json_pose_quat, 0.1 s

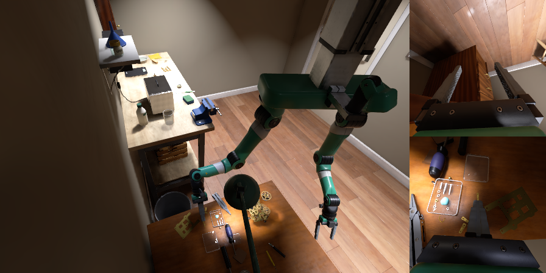R 287 -503 776, 65 17 -74, 26 -96 0, 0. L 330 199 637, 48 0 -88, 0 100 0, 80. Base. Camera 746 -509 1845, -72 1 -70, 0 100 1
{"right": {"position": [0.287, -0.503, 0.776], "rotation": [0.045, -0.925, -0.125, -0.355], "gripper": 0.000}, "left": {"position": [0.330, 0.199, 0.637], "rotation": [0.248, 0.000, 0.969, 0.000], "gripper": 0.080}, "base": [0.000, 0.000, 0.000]}

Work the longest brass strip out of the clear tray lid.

{"right": {"position": [0.285, -0.502, 0.782], "rotation": [0.045, -0.936, -0.125, -0.326]}, "left": {"position": [0.329, 0.200, 0.637]}}
